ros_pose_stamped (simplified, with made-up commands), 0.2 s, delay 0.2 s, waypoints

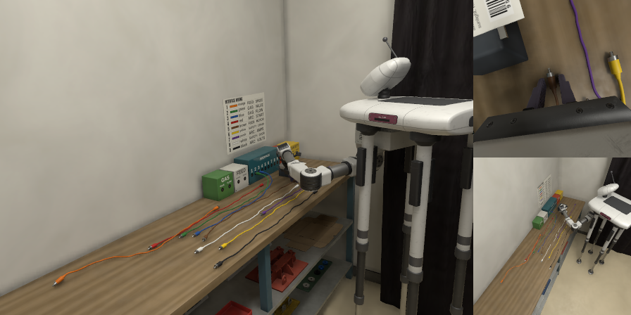R 616 183 15, 15 -40 -91, -93 -36 0, 26. Base. Camera -928 1254 668, 88 -40 -26, -43 -90 -7
pose: {position: {x: 0.6165, y: 0.1826, z: 0.0151}, orientation: {x: 0.806, y: -0.550, z: 0.180, w: 0.123}}
gripper: {position: 0.0261}
base: {forward: 0.0000, left: 0.0000, turn_left: 0.000}

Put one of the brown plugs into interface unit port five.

pose: {position: {x: 0.6166, y: 0.1825, z: 0.0133}, orientation: {x: 0.807, y: -0.550, z: 0.178, w: 0.123}}
gripper: {position: 0.0001}
base: {forward: 0.0002, left: 0.0005, turn_left: 0.001}
